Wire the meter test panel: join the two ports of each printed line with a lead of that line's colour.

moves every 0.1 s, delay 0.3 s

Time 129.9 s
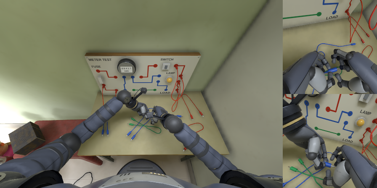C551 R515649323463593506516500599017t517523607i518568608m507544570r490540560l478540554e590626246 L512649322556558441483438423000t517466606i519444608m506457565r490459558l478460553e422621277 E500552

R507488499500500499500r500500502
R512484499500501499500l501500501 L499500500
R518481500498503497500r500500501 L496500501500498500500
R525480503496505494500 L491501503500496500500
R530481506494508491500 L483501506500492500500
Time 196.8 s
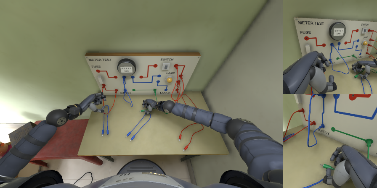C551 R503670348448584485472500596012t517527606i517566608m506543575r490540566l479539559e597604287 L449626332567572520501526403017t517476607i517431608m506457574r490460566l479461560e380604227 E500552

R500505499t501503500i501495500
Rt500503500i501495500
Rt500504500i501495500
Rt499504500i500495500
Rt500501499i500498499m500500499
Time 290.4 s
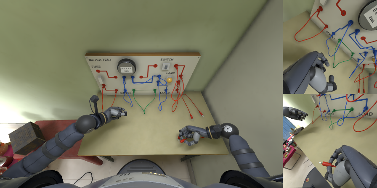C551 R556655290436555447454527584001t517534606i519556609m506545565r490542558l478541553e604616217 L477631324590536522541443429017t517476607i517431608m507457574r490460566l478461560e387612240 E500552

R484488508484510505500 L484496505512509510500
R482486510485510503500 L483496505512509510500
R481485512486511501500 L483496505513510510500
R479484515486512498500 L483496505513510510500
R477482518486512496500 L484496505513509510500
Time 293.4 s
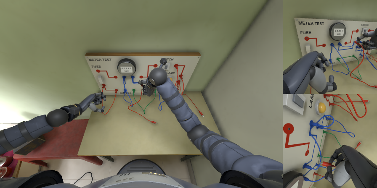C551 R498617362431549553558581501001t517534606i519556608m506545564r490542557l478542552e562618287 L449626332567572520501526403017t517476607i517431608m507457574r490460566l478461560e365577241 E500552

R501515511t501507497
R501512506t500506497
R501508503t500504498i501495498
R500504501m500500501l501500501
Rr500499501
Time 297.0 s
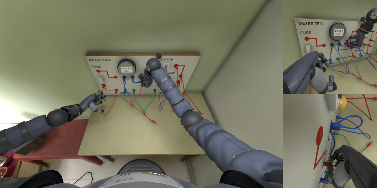C551 R497625382431555548558581491000t516535606i518556608m506545563r489543556l478541551e554608299 L449626332567572520501526403017t517476607i517431608m507457574r490460566l478461560e365577242 E500552

Rt503516491i504483489m500501499
Rt503512494i503487493r500501499l500501499
Rt502510495i502489494 L501500500
Rt501505498i501495496m500499502r500499502l500500501 L506502498499501501500
Rt501497499i500505498m500498507r500498506l501499503 L513505495498503501500
R501499499t501492500i499512499m500498510r500499506l501496506 L525508490496505502500
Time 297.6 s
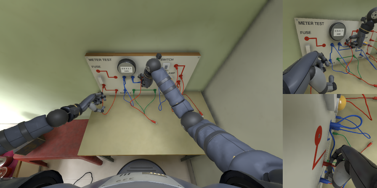C551 R497625381432554549558581491001t517535606i518556608m506545563r489543556l478542551e555609298 L449626332567572520501526403017t517476607i517431608m507457574r490460566l478461560e365577241 E500552

R503497497t500491501i498513500r500498508l501498507 L535512486493507503500
R507495494t500492502i498512501m500500505 L541514483492509504500
R510493491t500497500i499508500 L544514482492510505500e513520526
R513491485l500500502 L545515482492510505500e517523527
R515489479i500502500m500500501 L545516484493509504500e521526527
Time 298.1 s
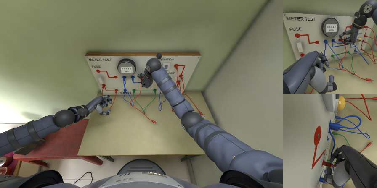C551 R498625380432554549558581491011t517528606i518566607m506543572r490541562l478539556e555609297 L459630327566574510493519402017t517476607i517431608m507457574r490460566l478461560e367581247 E500552

R516490471501500501500i500499500 L543519489494509504500e525529527
R517492464501499503500i501497500e522516480 L542522496496509504500e529529527
R518496458501499505500i501496500e528516474 L541526503498508503500e533527526
R519499454501498506500i500497500e529518467 L540529508499507502500e535525525
R520502452501498507500e527519462 L541528511500507502500e537522526
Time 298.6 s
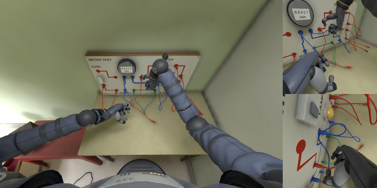C551 R505620371431554549558581492018t517525606i517573607m506543574r490540566l478539560e562613293 L483639318560580489475505403017t517476607i517431608m507457574r490460566l478461560e377595261 E500552

R522502455501498507500e527517458 L541525512500507503500
R530502463501498507500e530512457 L539523512501506503500
R538502471501498507500e534507457 L536522511501505502500
R545502479502498507500e536502458 L529524508500505502500
R549501486502498507500e535497460 L521525506500505502500
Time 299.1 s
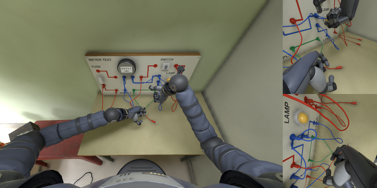C551 R515619346425545548549587495016t517525606i517569607m506543574r490540566l478539560e577623274 L505654322553582478461501408017t517476607i517431608m507457574r490460566l478461560e397607276 E500552

R550502494502497506500 L513520504
R550504500502497504500 L507512503501501500500
R550506505502497502500e530485479 L502506501
R549507506502497501500e527484483 L500502500
R546510501502498501500
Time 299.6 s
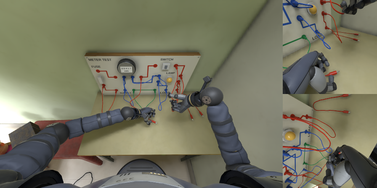C551 R539619336418533546537593499016t517525606i517569607m506543574r490540566l478539560e595623252 L519666326548584474453500412017t517476607i517431608m507457574r490460566l478461560e412611284 E500552

R541513494502498501500
R529512491502498501500
R517508492
R507505496
hold
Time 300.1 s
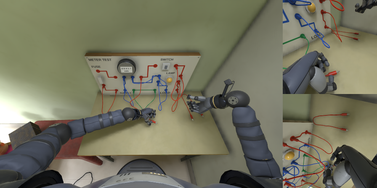C551 R565624337415529543534594505016t517525606i517569607m506543574r490540566l478539560e607617241 L519668327548584474452500412017t517476607i517431608m507457574r490460566l478461560e413612284 E500552

R500500500
hold
Lt501496500i501504500
L500504500t501495500i501505500
L500508500i501505500
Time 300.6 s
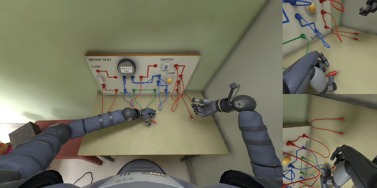C551 R570626335414528543534594506016t517525606i517569607m506543574r490540566l478539560e608616237 L519668327548584474452500412017t517476607i517431608m507457574r490460566l478461560e413612284 E500552

L500513500i500505500
L500515500500501500500t500498499i500505500
L500513500i501505500
L500509500500500500500t500497500i501505500
Lt500497500i501505500
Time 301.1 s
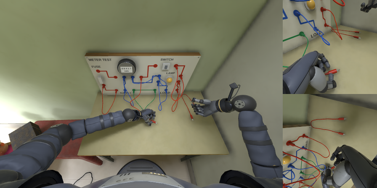C551 R570626335414528543534594506016t517525606i517569607m506543574r490540566l478539560e608616237 L519672327548584474452500412008t518471607i518437608m507457574r490460566l478461560e414613284 E500552

Lt500496500i500505500
Lt500499500i500501500
Lt500497499i500503498m500500499r500500499l500500499
L500502500t500494497i501507496m500500497r500500497l501500497
Lt500492496i501509495
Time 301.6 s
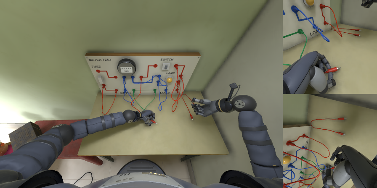C551 R570626335414528543534594506016t517525606i517569607m506543574r490540566l478539560e608616237 L519675327548584474452500412002t518467607i519443608m507457574r490460566l478461560e415613284 E500552

Lm500500497r500500497
Lm500500497r500500497l501500498
Lt500492497m500500497l501500498
L500500499m500500497r500500497l500500498
L500499499m500500497r500500497l500500498
L500493500499499500500
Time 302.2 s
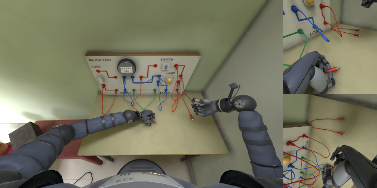C551 R570626335414528543534594506016t517525606i517569607m506543574r490540566l478539560e608616237 L520675327548584474452500412001t518466606i519444607m507457571r490460563l479461557e415613284 E500552

L500485500497497499500t500495497i501506497m500500497r500499497l500499498
L500477499495495498500t500497498i501504498m500500497
L499472497493493497500m500499498
L499471497491490496500i501505498r500498500l500499500
L500473496489488495500
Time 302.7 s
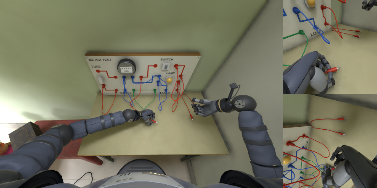C551 R570626335414528543534594506016t517525606i517569607m506543574r490540566l478539560e608616237 L520672327549583473454499411001t518466606i519444608m507457566r490460559l479460553e414613283 E500552

L501476495488488494500
L500478494488487494500e496504492
L500479494488487494500
L500480494488487494500
L500479494487487494500
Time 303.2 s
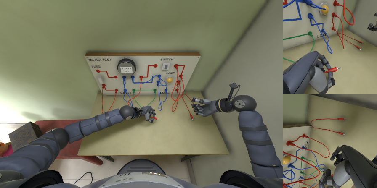C551 R570626335414528543534594506016t517525606i517569607m506543574r490540566l478539560e608616237 L520658325559575470468487406001t518466606i519444608m507456564r490458558l478459553e411615279 E500552

L500479494487487494500
L501480493488487494500
L501481492488486495500
L501482490487486495500
L501482488487487494500
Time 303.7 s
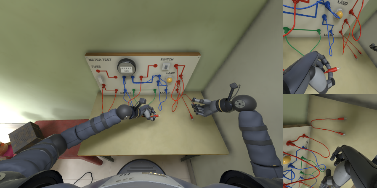C551 R570626335414528543534594506016t517525606i517569607m506543574r490540566l478539560e608616237 L520645321576559471491465407001t518466606i519444608m507456564r490458558l478459553e411618274 E500552

L502483488488487494500
L502483488488487494500
L502482493488487494500
L502481500488487493500
L502480510488487493500e513503501
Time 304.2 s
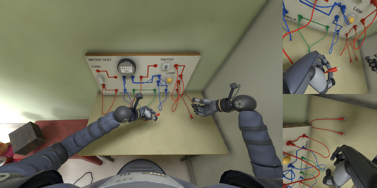C551 R570626335414528543534594506016t517525606i517569607m506543574r490540566l478539560e608616237 L521635317587545479508446416001t518466606i519444608m507456564r490458558l478459553e414623267 E500552

L502480517488487492500e514502507
L501481524489487492500
L501483528489487492500
L501483531489487492500
L501485532488487492500e516496515
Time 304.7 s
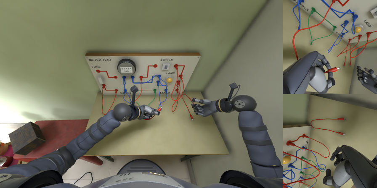C551 R570626335414528543534594506016t517525606i517569607m506543574r490540566l478539560e608616237 L523623319596529496519426436001t518466606i519444608m507456564r490458558l478459553e421626265 E500552

L500486533488487493500e508491522
L500485534489486493500e509491522
L500485534489486492500e516493517
L501485533489487492500
L501485533489487492500t500496498m500500501
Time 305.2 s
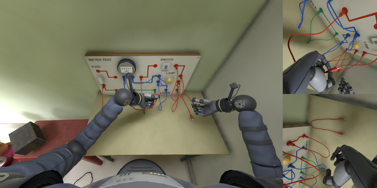C551 R570626335414528543534594506016t517525606i517569607m506543574r490540566l478539560e608616237 L523614337598515515520411459001t518466606i519444608m507456564r490458558l478459553e429624273 E500552

L501486533489486493500
L500487533489486493500
L500489532489487493500
L500492531490488493500
L501494529491489493500e511488515
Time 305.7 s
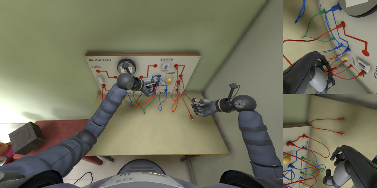C551 R570626335414528543534594506016t517525606i517569607m506543574r490540566l478539560e608616237 L523606356593507537514402484001t518466606i519444608m507456565r490458558l478459553e440621282 E500552

L501495523492491494500e502488515
L500497516495493496500e498490512
L499498509497496498500e498495507
hold
hold
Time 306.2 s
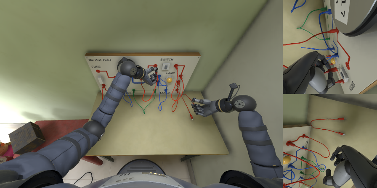C551 R570626335414528543534594506016t517525606i517569607m506543574r490540566l478539560e608616237 L523601373584504555502400504001t518466606i519444608m507456565r490458558l478459553e447615290 E500552

hold
L499500500
L499501502501503500500
L499501504501507500500
L499500506501508500500
L500500507501506500500
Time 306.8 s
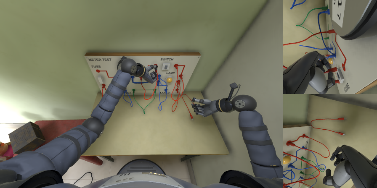C551 R570626335414528543534594506016t517525606i517569607m506543574r490540566l478539560e608616237 L523600375582504558500400506001t518466606i519444608m507456565r490458558l478459553e447613292 E500552

L500500507501504500500
L500499506
L500500504500500500500
L500500503
L500500503t501495498i501506497m500500499
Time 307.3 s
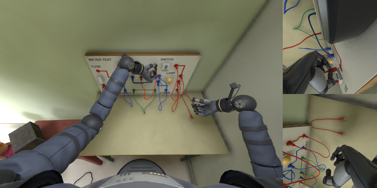C551 R570626335414528543534594506016t517525606i517569607m506543574r490540566l478539560e608616237 L523601377587503549501400505001t518466606i519444608m507456565r490458558l478459553e445610295 E500552

Li501507497r499499499l500500499
Lt501494497i501508496m500499498
Lt501493497r500499498
Lt501492496i502509495l500499499
hold
Lt502491496i502510495
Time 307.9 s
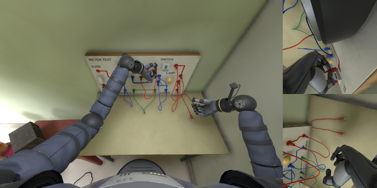C551 R570626335414528543534594506016t517525606i517569607m506543574r490540566l478539560e608616237 L523601379588503548501400505001t517466606i518444608m507455563r490457557l478459552e446610296 E500552

L499500503t502486493i503515491l501500500
L499499505t503483490i504517488
L499499506t503482490i504517489
L499500507
L499500507
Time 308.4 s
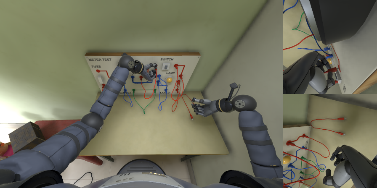C551 R570626335414528543534594506016t517525606i517569607m506543574r490540566l478539560e608616237 L523601379588503548501400505001t517466606i519444608m507455563r490457556l478458551e446610296 E500552

L499499508
L498499509
L498500509
L498500509
hold
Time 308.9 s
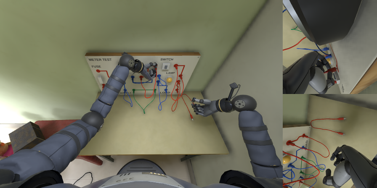C551 R570626335414528543534594506016t517525606i517569607m506543574r490540566l478539560e608616238 L523601381588503548501400505001t516465606i519444608m507455563r490457556l478458551e446609297 E500552

hold
hold
hold
L499500502
L500500500
L500500499
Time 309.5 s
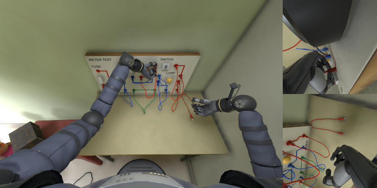C551 R570626335414528543534594506016t517525606i517569607m506543574r490540566l478539560e608616237 L523601382588503548501400505001t516465606i519444608m507455563r490457556l478458551e446608298 E500552

hold
hold
R501502497502500498500 Lt502484491i503516490
R503506493503500495500 Lt502490495i502510494m500501502r500501502l500501501
R505512488506500492500 L498500499t501500500i500497498m499501506r500501503l501501502
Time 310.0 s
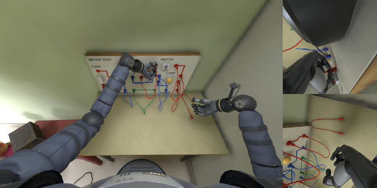C551 R570626335414528543534594506016t517525606i517569607m506543574r490540566l478539560e608616237 L523601381588503548501400505001t517465606i519444608m507455563r490457556l478458551e446609296 E500552

R508516483508500488500 L496500497t500506499i498488499m499502508r500502508l501502507
R509518479510500486500 L492499494t500508499i499486499m500501505r500502507l500502505
R510518478511500485500 L487499490t500510501m500500502l500501503
R514516479511501485500 L484499484t500506501i500496501m500500504r500501503l500500502
R518514481510501485500 L482500479t500502501
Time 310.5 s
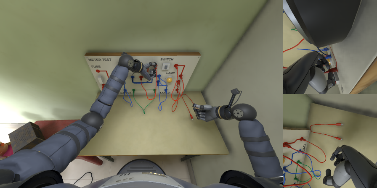C551 R572631330418535545545588514016t517525606i517569607m506543574r490540566l478539560e607616227 L522601381588503548501400504003t518467606i518440607m506456568r490458560l479459554e446609296 E500552

R522512483510501485500 L479499472501502501500e477512484
R524511486510501485500 L477499466502503502500l500500501e472513481
R525511490508500485500 L475500461504506503500
R525511496504500484500 L473501459506508504500
R526512505499500484500 L474501461508510505500
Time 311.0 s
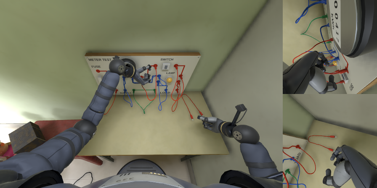C551 R583641319431547555569566530016t517525606i517569607m506543574r490540566l478539560e601614206 L512600369588503547502400504017t517475607i517430608m506457574r490460566l479460558e438615290 E500552

R526514512495500484500 L477502465508511505500
R524514517493499483500 L484503474509512506500
R521514520493499483500 L490505483510513507500
R517514524493500483500e510507534 L493506489510513507500
R513514527493500483500 L494507492510514507500
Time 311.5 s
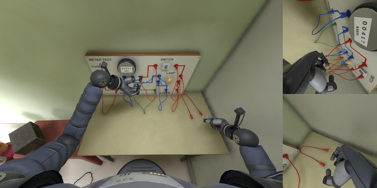C551 R598648321447565555585542533016t517525606i517569607m506543574r490540566l478539560e601613204 L499601348594506533510401490016t517475607i517430608m506457574r490460566l478460559e421620277 E500552

R510516528493499483500 L495507493510514507500
R508519525492499483500 L496507493511514507500
R506523520493500484500 L496506493511513507500
R504524516494500485500 L495506493511513507500
R502519510495499489500 L496506492510514507500
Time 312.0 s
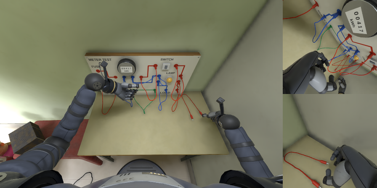C551 R606656333468583545593520530016t517525606i517569607m506543574r490540566l478539560e605617222 L496605341598514513517406470016t517475607i517430608m506457574r490460566l478460559e412618274 E500552

R501512506497499493500 L496507492510514508500
R501506503 L496507492511513508500
R500502501 L496506492511513507500
L497505492510514507500
L497506492510514507500
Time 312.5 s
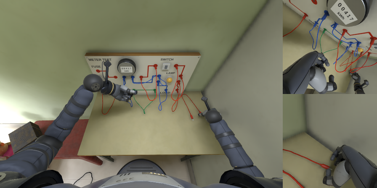C551 R609667340489593535595500531016t517525606i517569607m506543574r490540566l478539560e601621234 L494609336595529490519419445016t517475607i517430608m506457574r490460566l478460559e406615274 E500552

L497506492511513507500
L496506492511513507500
L497506491510513508500
L497506491510513508500
L497507492511514507500
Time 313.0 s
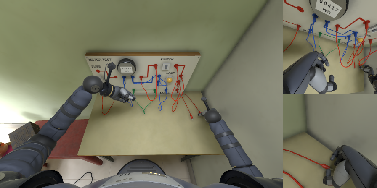C551 R609668340489593536595500531016t517525606i517569607m506543574r490540566l478539560e600621235 L492613331585545474512434426016t517475607i517430608m506457574r490460566l478460559e401612274 E500552

L497506492511514507500
L497506491510513507500
L497506491510513507500
L498506491510513507500
L498505492509512507500
